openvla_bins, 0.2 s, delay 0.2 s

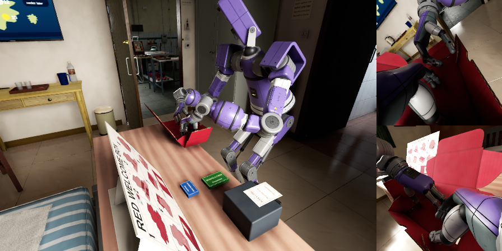R -1 -9 1079, 56 82 -12, -64 34 -69, 31, tips 16 23 125, 21 69 125, 4 70 125, -12 70 122. L 3 56 997, -6 93 36, 67 31 -68, 74, tips 14 -5 125, 24 -95 125, 6 -93 125, -10 -41 64. Base. Camera 1254, -2 -90 -43

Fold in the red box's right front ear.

111 128 129 128 138 133 85 128 128 128 128 128 128 128 128 128 128 128 128 128 128 128 128 128 128 205 128 128 128 128 128 128 128 128 128 128 128 128 128 128 128
